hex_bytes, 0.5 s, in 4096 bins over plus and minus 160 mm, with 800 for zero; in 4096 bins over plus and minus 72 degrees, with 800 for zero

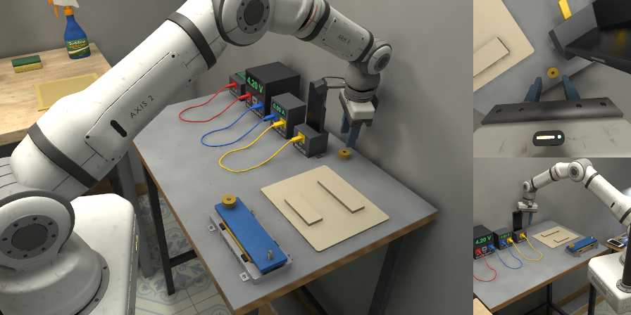R 263 524 821, -1 99 16, -5 -16 99, 41. Camera 598, -1 58 81, 100 2 0

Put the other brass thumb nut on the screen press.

8088078308008008009FF
